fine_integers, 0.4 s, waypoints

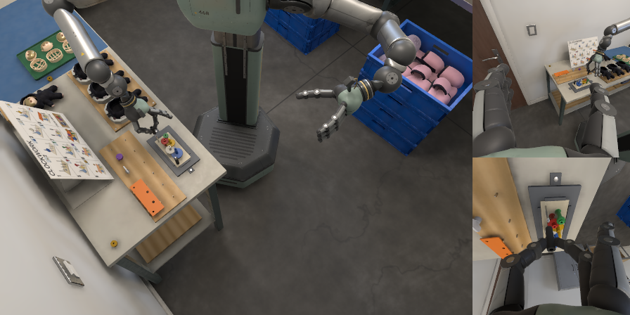R 409 -233 931, 12 39 -91, -85 51 10, 7, tips 0 -14 144, 23 83 143, 0 11 146, -23 82 144. L 438 344 1270, 52 -82 -25, -86 -51 -10, 126, tips 0 76 145, 23 -74 147, 0 -74 147, -23 -74 147. Base. Camera 1028 262 2175, -41 -10 -91, -21 98 -1
40850,-23271,93137,-13537,24590,4115,738,0,-1442,14445,2303,8345,14343,0,1067,14629,-2303,8166,14383,43802,34427,127050,18120,-11262,14858,12610,0,7575,14485,2303,-7410,14652,0,-7410,14652,-2303,-7410,14652,0,0,0

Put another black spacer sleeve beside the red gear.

40756,-23269,91976,-13515,24587,4130,0,0,-301,13957,2303,8827,14012,0,-797,13763,-2303,8126,14404,43770,34395,127060,18109,-11274,14873,12610,0,7576,14485,2303,-7410,14652,0,-7410,14652,-2303,-7410,14652,0,19,1
